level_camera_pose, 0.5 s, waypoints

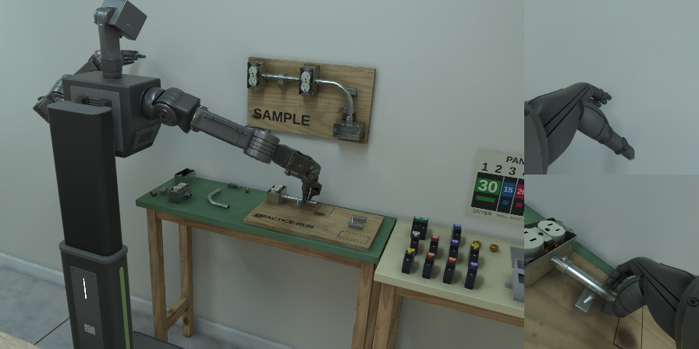R 196 789 1756, -10 99 5, 43 0 90, 29, tips 12 18 104, 20 59 105, 6 60 105, -8 34 53, -17 32 48. L -507 302 2113, 86 6 51, 51 0 -86, 81, tips 13 10 103, 18 -89 104, 3 -89 105, -11 -90 102, -24 -88 86. Base. Camera 1717, 1 36 93, 100 -3 0
R549697689490599505543500590029t500500500i500500500m500500500r500500500l500500500 L373575778586506551551500414081t500500500i500500500m500500500r500500500l500500500 B500500500

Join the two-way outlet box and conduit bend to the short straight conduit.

R545689689489599504534500594031t500499500i500502500m499502500r499500501l500500501
